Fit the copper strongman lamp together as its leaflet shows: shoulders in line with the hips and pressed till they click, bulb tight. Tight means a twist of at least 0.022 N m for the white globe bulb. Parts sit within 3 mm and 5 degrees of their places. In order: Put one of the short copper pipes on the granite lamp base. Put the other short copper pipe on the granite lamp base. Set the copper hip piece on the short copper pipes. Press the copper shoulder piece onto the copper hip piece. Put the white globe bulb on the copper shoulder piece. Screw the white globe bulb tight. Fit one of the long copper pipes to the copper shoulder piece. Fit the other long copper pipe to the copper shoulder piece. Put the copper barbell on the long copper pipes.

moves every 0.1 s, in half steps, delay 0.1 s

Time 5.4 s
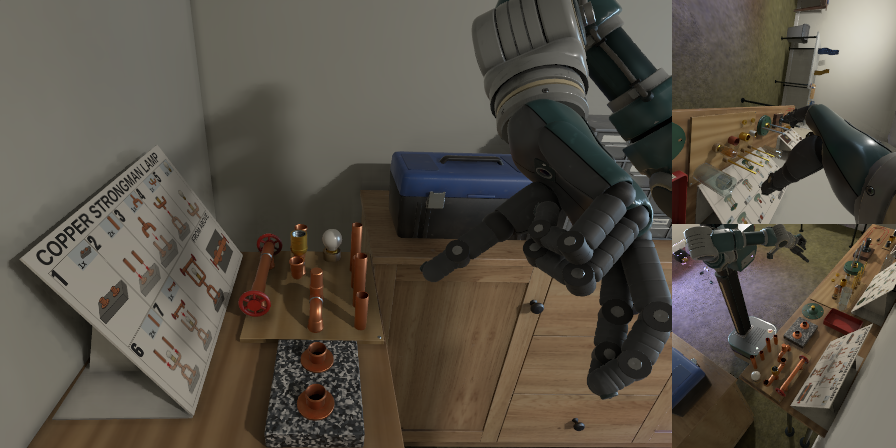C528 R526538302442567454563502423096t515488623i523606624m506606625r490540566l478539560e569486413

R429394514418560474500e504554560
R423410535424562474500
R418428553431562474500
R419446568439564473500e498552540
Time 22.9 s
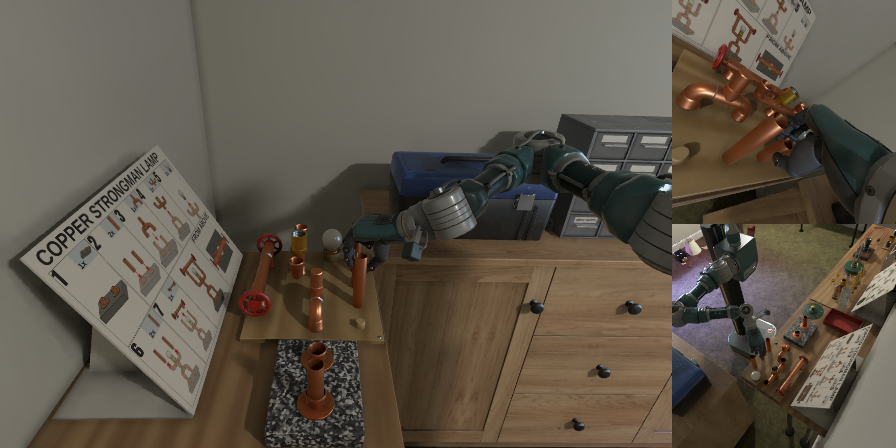C528 R512609421479595525414470542015t515530624i522560625m504559625r490540566l479539559e605562456

R502478499
R502454499
R503424497
R503404497
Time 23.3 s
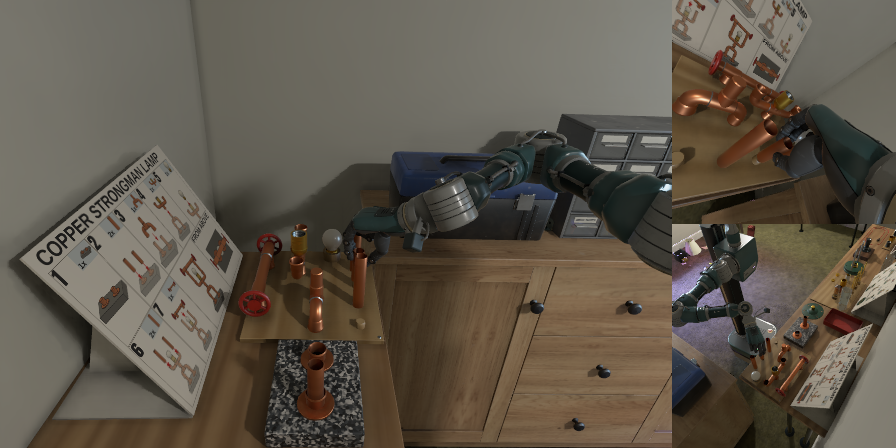C528 R512603422479595525414470542015t515530624i522560625m504559625r490540566l479539559e605561456

R502392493
R498392488500496500500
R492406467500486500500
R486426444500476500500
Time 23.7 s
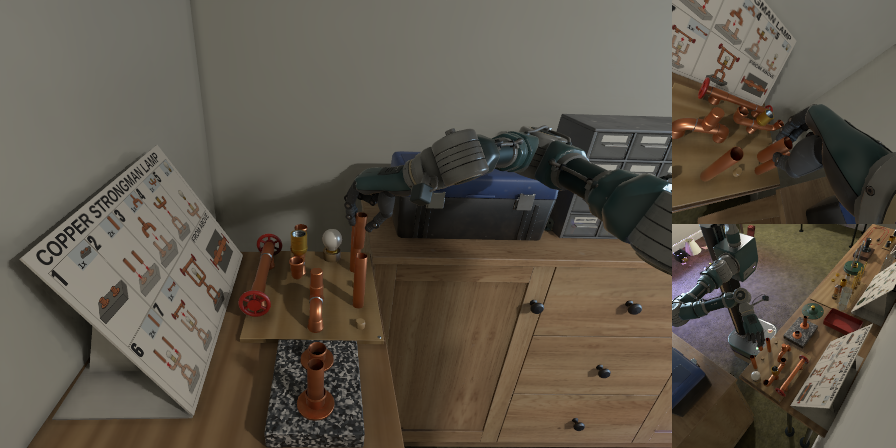C528 R512582420478595524414470540015t515530624i522560625m504559625r490540566l479539559e604560455

R479464423500468500500
R476498411501464502500e469480489
R475524409501464502500e469482489
R475528409501462502500e469486489
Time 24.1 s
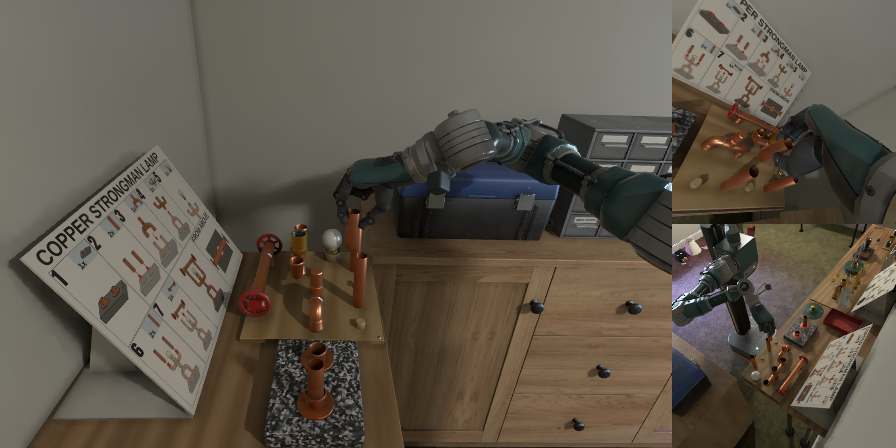C528 R506578402473594519406470517015t515530624i522560625m504559625r490540566l479539559e594554453

R476534407500462500500e465492488
R475532407500462500500e462490487
R475534409500462500500
R475532409498462501500
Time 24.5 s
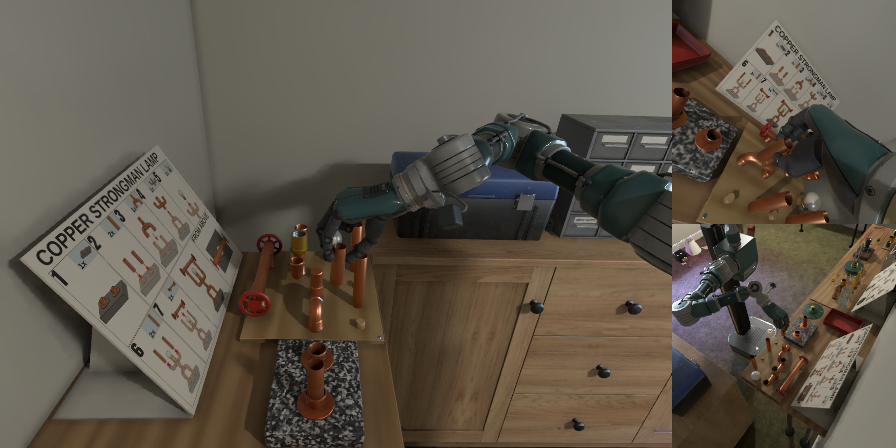C528 R500585384469594511405470491015t515530624i522560625m504559625r490540566l479539559e585552450

R476532413498464501500
R478532419499466503500
R484536442499476503500
R492536469500486500500
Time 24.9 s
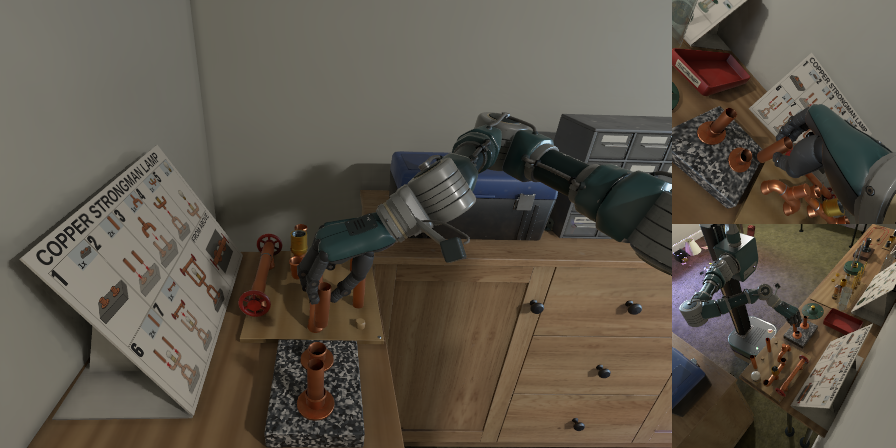C528 R495591369467594504409470472015t515530624i522560625m504559625r490540566l479539559e578551446

R499524490500494500500
hold
hold
hold
